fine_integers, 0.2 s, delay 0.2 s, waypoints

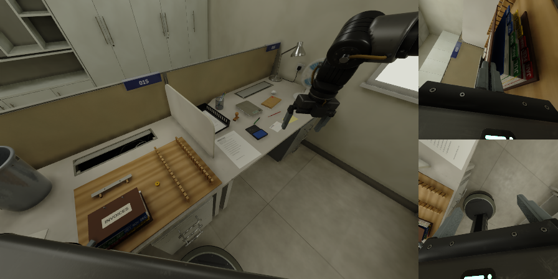R 569 -285 428, 0 0 -100, 0 -100 0, 110. L 154 476 97, 97 -24 -7, -9 -10 -99, 3. Base. Camera 130 10 777, 69 8 -72, 12 -99 0
56869,-28533,42821,31410,-8,-14,11000,15366,47551,9740,-12254,13963,-14311,255,0,0,0

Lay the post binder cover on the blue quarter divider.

56858,-28567,42805,31412,-8,-12,11000,15336,47541,9755,-12138,13993,-14235,1555,-10,53,-2
